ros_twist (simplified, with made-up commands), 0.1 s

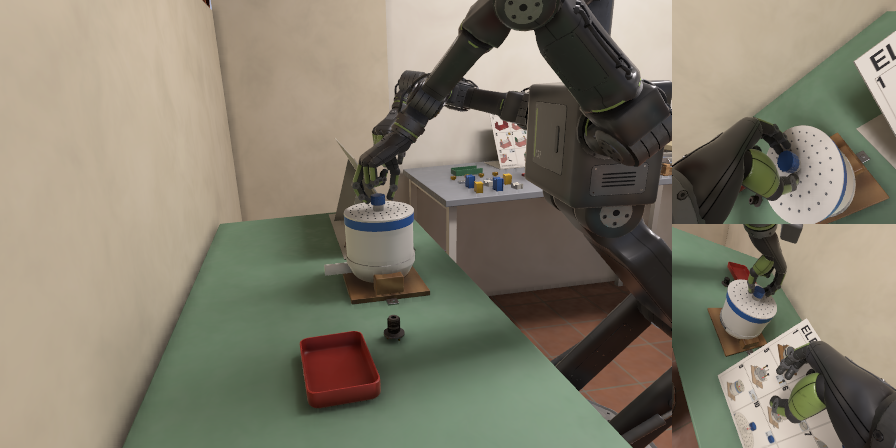R 430 -184 231, 1 0 -100, 73 69 1, 32, tips 15 23 124, 24 70 126, 6 71 125, -10 41 66, -21 39 59. L 485 70 204, 1 0 -100, -98 -18 -1, 37, tips 15 -20 124, 24 -73 125, 6 -72 125, -10 -40 66, -21 -39 59. Base. Camera 519 1033 457, 6 -95 -31, -100 -4 -7

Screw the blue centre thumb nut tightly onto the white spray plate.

right_twist: {linear: {x: 0.000, y: 0.000, z: 0.000}, angular: {x: 0.00, y: 0.00, z: 0.00}}
right_gripper: {position: 0.032}
right_thumb: {thumb_x: 0.000, thumb_y: 0.000, thumb_z: 0.000}
right_index: {index_x: 0.000, index_y: 0.000, index_z: 0.000}
right_middle: {middle_x: 0.000, middle_y: 0.000, middle_z: 0.000}
right_ring: {ring_x: 0.000, ring_y: 0.000, ring_z: 0.000}
right_little: {little_x: 0.000, little_y: 0.000, little_z: 0.000}
left_twist: {linear: {x: 0.004, y: 0.000, z: -0.001}, angular: {x: 0.02, y: -0.02, z: 2.06}}
left_gripper: {position: 0.037}
left_thumb: {thumb_x: 0.000, thumb_y: 0.000, thumb_z: 0.000}
left_index: {index_x: 0.000, index_y: 0.000, index_z: 0.000}
left_middle: {middle_x: 0.000, middle_y: 0.000, middle_z: 0.000}
left_ring: {ring_x: 0.000, ring_y: 0.000, ring_z: 0.000}
left_little: {little_x: 0.000, little_y: 0.000, little_z: 0.000}
cmd_vel: {linear: {x: 0.000, y: 0.000}, angular: {z: 0.00}}
